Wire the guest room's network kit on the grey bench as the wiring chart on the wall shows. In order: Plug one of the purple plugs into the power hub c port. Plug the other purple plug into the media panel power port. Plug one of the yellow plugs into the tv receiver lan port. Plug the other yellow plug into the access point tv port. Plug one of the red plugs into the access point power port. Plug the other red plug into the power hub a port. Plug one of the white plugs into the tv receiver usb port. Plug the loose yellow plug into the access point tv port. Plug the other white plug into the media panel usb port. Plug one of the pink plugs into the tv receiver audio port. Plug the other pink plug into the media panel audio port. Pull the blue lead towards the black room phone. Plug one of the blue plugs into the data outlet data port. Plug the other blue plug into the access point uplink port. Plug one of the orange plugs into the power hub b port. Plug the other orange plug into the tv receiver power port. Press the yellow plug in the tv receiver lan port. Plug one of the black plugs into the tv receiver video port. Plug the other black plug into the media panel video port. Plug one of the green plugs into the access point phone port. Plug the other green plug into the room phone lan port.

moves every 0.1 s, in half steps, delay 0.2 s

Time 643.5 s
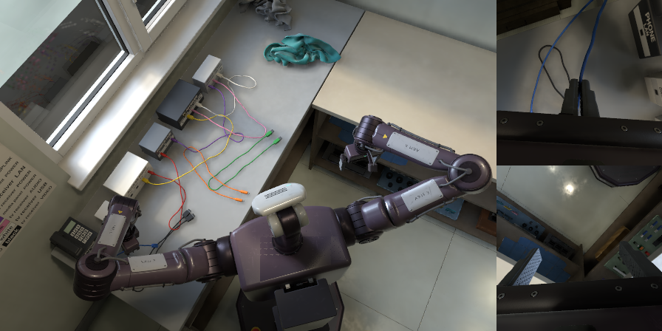C564 R571834406500600500402500479110e620744354 L360851340472593477438500579004e387741297

L456484511500482502500e493504527
L464488508502486500500
L481492505502492500500
hold
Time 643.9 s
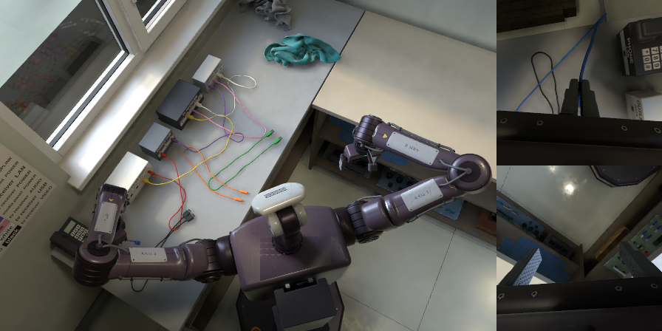C564 R571834406500600500402500479110e620744354 L350846343474592471428501569004e387740305

hold
hold
hold
hold
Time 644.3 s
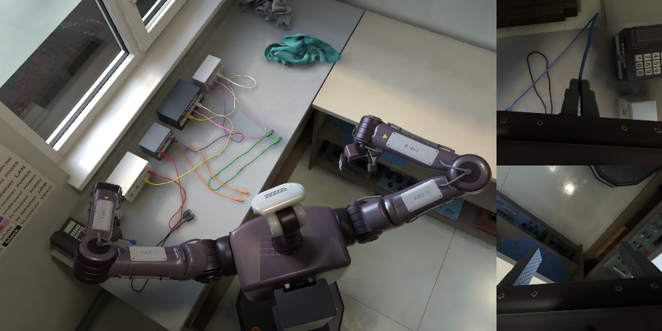C564 R571834406500600500402500479110e620744353 L347845344475592471425500567004e386740306

hold
hold
hold
hold
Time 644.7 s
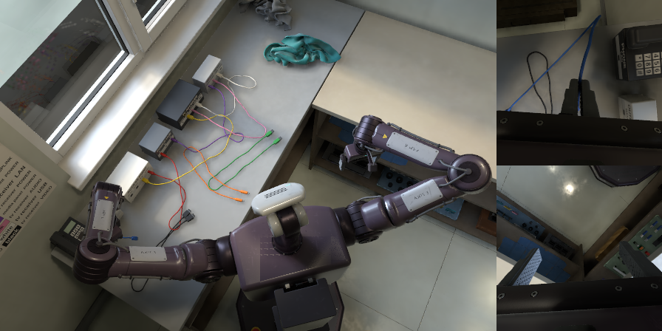C564 R571834406500600500402500479110e620744354 L347845344475592471425500567004e386740306

hold
hold
hold
hold
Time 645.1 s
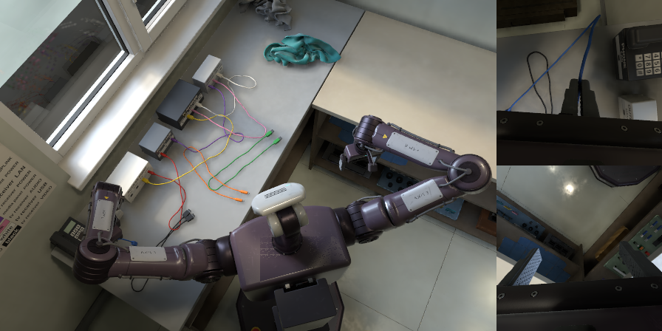C564 R571834406500600500402500479110e620744354 L347845344475592471425500567004e386740306

hold
hold
hold
hold
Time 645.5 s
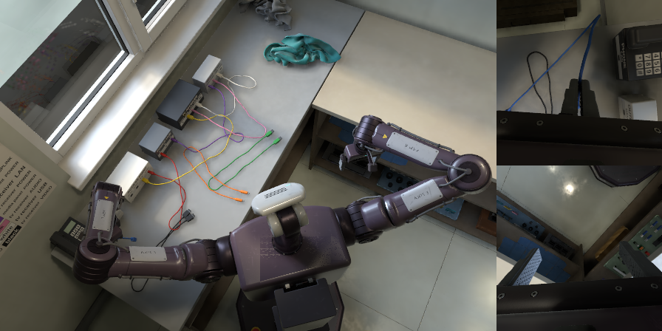C564 R571834406500600500402500479110e620744354 L347845344475592471425500567004e386740306

hold
hold
hold
hold
